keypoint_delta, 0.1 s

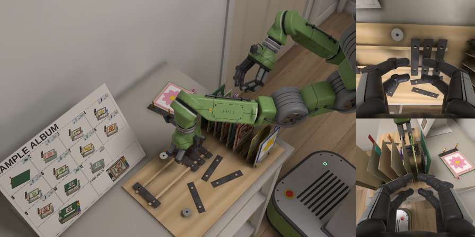R 208 1095 947, -55 66 -51, -62 8 78, 8, tips 19 -12 147, 18 12 147, -18 12 147, -18 -12 146. L 12 1179 731, 0 100 0, 69 0 72, 23, tips 18 19 130, 18 -19 131, -18 -19 130, -18 19 130. Base. Camera 1236, -1 80 59, 100 1 0

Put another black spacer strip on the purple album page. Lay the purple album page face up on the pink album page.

R506489485513509500503505503t500500500i500500500m500500500r500500500 L500500500503500504497500497t500499500i500500500m500501500r500500500 B500500500
